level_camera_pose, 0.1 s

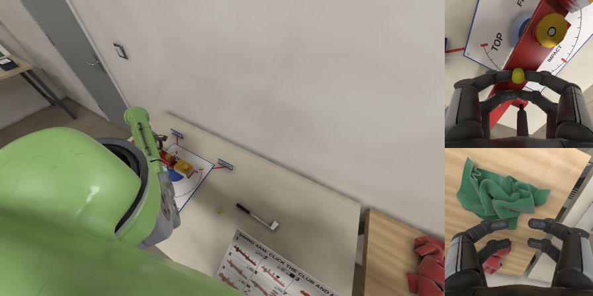R 653 655 -234, 0 100 0, -98 0 21, 28, tips 18 -22 130, 18 22 130, -18 22 130, -18 -22 130. L -346 697 499, 0 100 0, -4 0 -100, 15, tips 19 15 130, 18 -17 131, -18 -7 131, -18 7 131. Base. Camera 851, 0 79 61, 100 0 0
R663664191500600500402500521028t500500500i500500500m500500500r500500500 L414674375500600500496500400015t500500500i500500500m500500500r500500500 B500500500

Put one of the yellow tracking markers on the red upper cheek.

Ri500501500 L413673375500600500495500400021t500505500i500496500m500495499r500505499
